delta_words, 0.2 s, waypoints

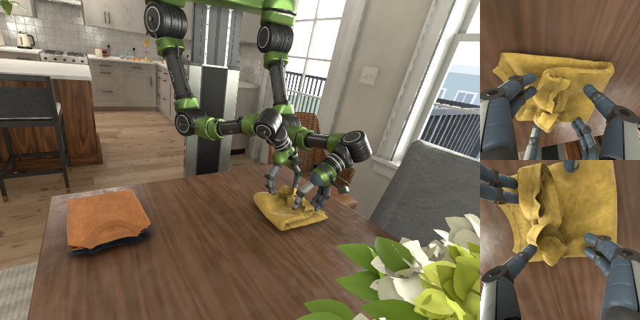R 201 403 739, 11 98 -17, -92 4 -38, 73, tips 0 -46 146, 12 44 147, -12 45 147. L 261 411 655, -25 97 1, -83 -21 -51, 73, tips 0 46 146, 12 -44 147, -12 -44 147. Base. Camera 465, 5 39 92, 99 -12 0

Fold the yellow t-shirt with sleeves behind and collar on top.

R right 5 near 1 tipaway 4 tipright 6 open 5t500497500i500503500m500503500 L right 3 down 3 away 3 tipaway 5 tipright 8 open 5t500503500i500497500m500497500
